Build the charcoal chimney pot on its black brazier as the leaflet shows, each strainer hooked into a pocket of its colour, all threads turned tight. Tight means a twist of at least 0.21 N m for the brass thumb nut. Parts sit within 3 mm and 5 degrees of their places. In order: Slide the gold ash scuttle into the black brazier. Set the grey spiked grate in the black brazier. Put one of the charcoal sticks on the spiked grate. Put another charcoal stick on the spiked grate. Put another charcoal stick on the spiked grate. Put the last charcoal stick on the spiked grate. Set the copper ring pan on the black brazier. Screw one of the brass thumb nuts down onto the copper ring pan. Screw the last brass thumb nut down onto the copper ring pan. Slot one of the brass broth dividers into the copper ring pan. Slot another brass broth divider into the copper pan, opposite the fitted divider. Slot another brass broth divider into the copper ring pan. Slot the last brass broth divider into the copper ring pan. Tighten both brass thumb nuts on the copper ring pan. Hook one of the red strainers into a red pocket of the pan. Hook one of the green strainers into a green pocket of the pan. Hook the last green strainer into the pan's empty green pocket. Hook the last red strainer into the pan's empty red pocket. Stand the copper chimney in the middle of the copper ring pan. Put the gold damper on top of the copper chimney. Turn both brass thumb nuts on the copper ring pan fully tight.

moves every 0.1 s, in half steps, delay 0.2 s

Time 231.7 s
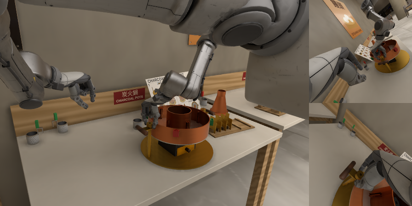C521 R494606464500600500431500573018t515527634i516575636m507547580r489543571e567503493 L441569427521591537455543422008t516467634i517433636m507453580r489457571e441489322

R503496500499492502500
hold
hold
R503498500500500500500
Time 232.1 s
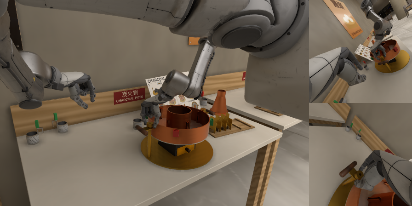C521 R494605464499600500421499561018t515527634i516575636m507547580r489543571e569501495 L441569427521591537455542422008t516467634i517433636m507453580r489457571e441489321

Rt500502500i500497500
Rt501505500i500494500
Ri500494500
Rt501505500i500493500
Rt500508498i501490497
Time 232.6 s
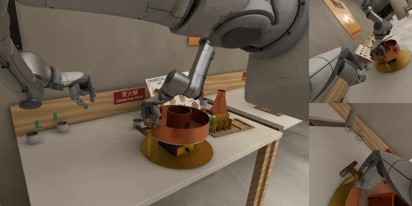C521 R494606464499600500421500561014t515529634i516572636m507547580r489543571e569501495 L441569427521591537455542422008t516467634i517433636m507453580r489457571e441489321

Rt502523492i504476491m500500497r500501497
Rt504536484i507464482r500500497
Rt505539483i508462481m500500496r500500497
Rt505539483i508462481m500500497r500500497
R501496496500506500500t504538483m500500497r500500497
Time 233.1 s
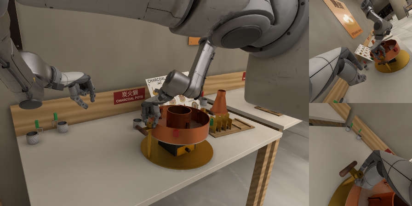C521 R494606464499600500421500561011t515531634i516570635m507547578r489544570e569501495 L441569427521591537455542422008t516467634i517433636m507453580r489457571e441489322

R501496496500514500500t504538482m500500497r500500497
R501496496500522500500t504539482m500500497r500501497
R501496496500528500500t504539482m500500497r500501497
R499496494500530500500t504538482m500500497r500501497
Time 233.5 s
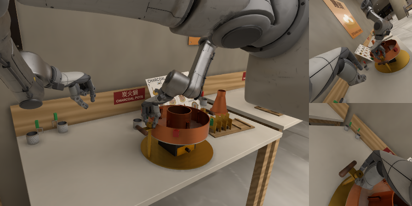C521 R495606464500600500424500564010t516532634i516569635m507547574r489543566e569501494 L441569428521591537455542422008t516467634i517433636m507453580r489457571e441489321

R499496494500528500500t504539482m500500497r500501497e481508482
R500498497500522500500t504539482m500501497
R500498497502516501500t504538482r500501499
Rt504539482r500502499
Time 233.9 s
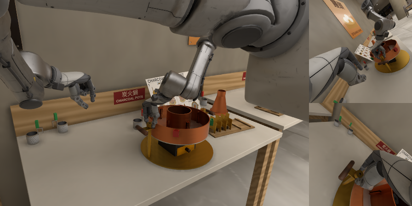C521 R495606464500600500437500578010t516532634i516569635m507547570r489545562e566503492 L441569428521591537455542422008t516467634i517433636m507453580r489457571e441489322

Rt504538482
Rt504538482
Rt504538482
Rt504538482
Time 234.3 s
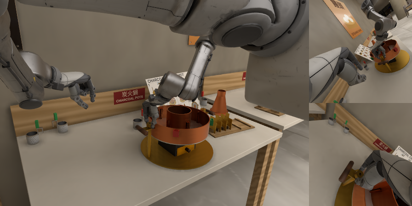C521 R494606464500600500443499582010t516532634i516568635m507548568r489547560e565504491 L441569427521591537455542422008t516467634i517433636m507453580r489457571e441489322

Rt504538482
R501496498499502502500t504538483
R501496498499508502500t504538483
R501496498500516500500t504538482
R501496498500522500500t504538482
R502498497500528500500t504538482e481506482
R502496497500530500500t504538483
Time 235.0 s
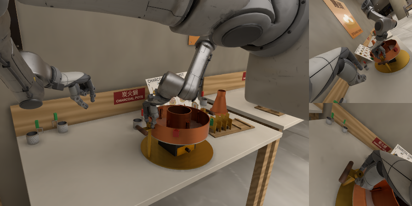C521 R494606464499600500446500584010t516532634i516568635m507548568r489547560e564505490 L441569428521591537455542422008t516467634i517433636m507453580r489457571e441489322

R503496500500530500500t503538483
R503498500500524500500t503538483
R504498498500516500500t504539482
Rt504539482
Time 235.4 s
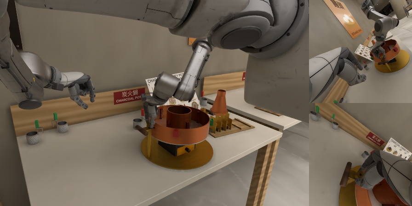C521 R494606464499600500462500593010t516532634i517568635m507548568r489547560e562507488 L441569427521591537455542422008t516467634i517433636m507453580r489457571e441489321

Rt504538482
Rt504538482
Rt504538482
Rt504538482
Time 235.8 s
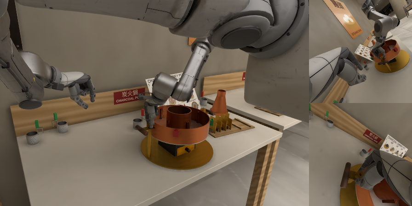C521 R494606464499600500470500595010t516532634i517568635m507548568r489547560e561508487 L441569427521591537455542422008t516467634i517433636m507453580r489457571e441489321

Rt504538482
Rt503530489i505471488
Rt500511497i501490497
Rt500499500i501500500
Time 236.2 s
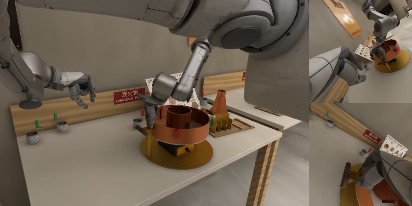C521 R494606464499600500470500595010t516532634i517568635m507548568r489547560e561508487 L441569427521591537455542422008t516467634i517433636m507453580r489457571e441489321

Ri501501500
Rt500499500
R503498500500502500500i500500499
Rt500497500i500501500
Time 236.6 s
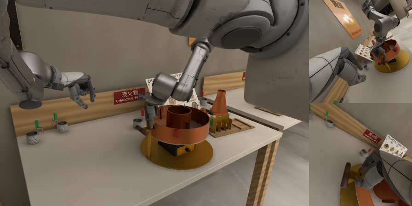C521 R494606464499600500470500596013t515530634i517570635m507548568r489547560e561508487 L441569427521591537455542422008t516467634i517433636m507453580r489457571e441489321

Rt499493500i500506500m500499503r500498503
Ri499508500m500499506r500497507
Rt499496500i499506500m499500507r500497507
Rt500499500i499501500m499500507r500498507
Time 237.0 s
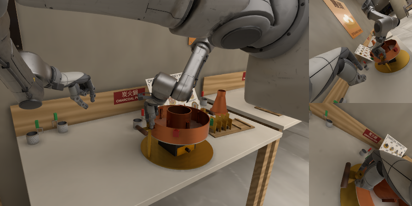C521 R494606464499600500471500596017t515527634i517573635m507548569r489547560e561508487 L441569427521591537455542422008t516467634i517433636m507453580r489457571e441489321

Rm499500506r500499505
R503494500t500501500m500499504
R504474501m500500502
R508454503500496500500m500500501
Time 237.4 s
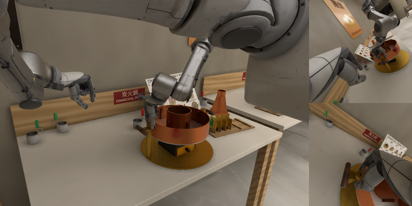C521 R494606464499600500471500596023t514523634i516578635m507547577r489543569e561508487 L441569427521591537455542422008t516467634i517433636m507453580r489457571e441489321

R520438510500484500500m500501501e519448525
R534432521502472501500e536432538
R550438537502464501500
R566450549502462501500
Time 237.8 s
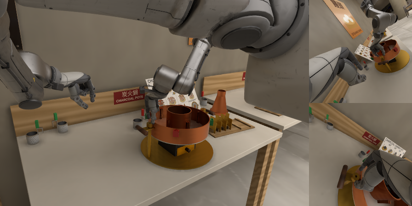C521 R496597465499600500467500594022t514524634i516578635m507547579r489543571e563501490 L441569427521591537455543422008t516467634i517433636m507453580r489457571e441489321

R575468556500462500500e596458559
R577478557500464500500e599464552
R579490559502464501500e609476549
R580496560502462501500e614480543
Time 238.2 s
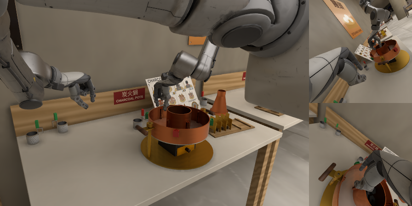C521 R506587473498600501446498584022t514524634i516578635m507547580r489543571e580488502 L441569427521591537455543422008t516467634i517433636m507453580r489457571e441489322

R580500560500462500500
R581500558500462500500
R580502560500464503500e624492520
R582500561500464503500e619492509
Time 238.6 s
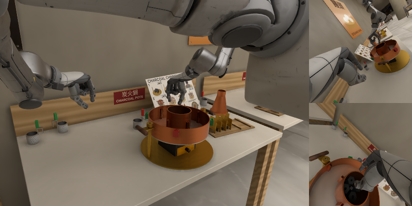C521 R524585487497600502422497563022t514524634i516578635m507547580r489543571e604484511 L441569427521590537455543422008t516467634i517433636m507453580r489457571e441489322

R582500561499462502500e616490501
R579500561499462502500
R579500561499464502500
R579500561499464502500
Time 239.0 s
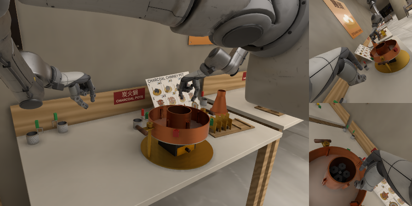C521 R538586498496600502410495543022t514524634i516578635m507547580r489543571e630481514 L441569427521591537455543422008t516467634i517433636m507453580r489457571e441489322

R579502561500462503500
R579506561500464503500
R579512561499464502500
R576520559499462502500
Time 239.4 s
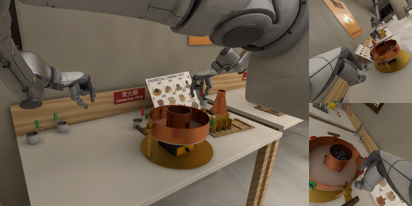C521 R556586512494600501401494513022t514524634i516578635m507547580r489543571e653483511 L441569427521591537455543422008t516467634i517433636m507453580r489457571e441489322

R573534557499462502500
R566546552499464502500
R557560544499464502500
R545570533499464502500
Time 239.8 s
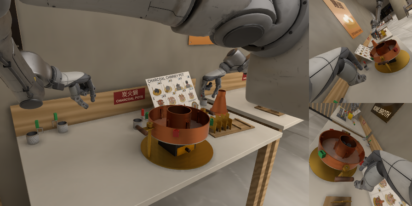C521 R572591525493600499401493485022t514524634i516578635m507547580r489543571e665491508 L441569427521591537455542422008t516467634i517433636m507453580r489457571e441489322

R526568518500472500500
R512558507500482500500
R504540501500490500500
R503524500
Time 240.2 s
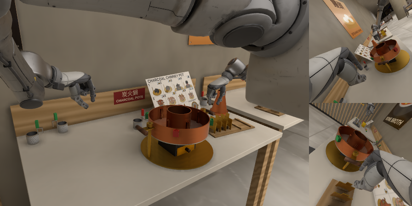C521 R582605533492600496408491461022t514524634i516578635m507547580r489543571e663503508 L441569428521591537455542421008t516467634i517433636m507453580r489457571e441489322

R502512497
R501504498503502500500
hold
R501498498
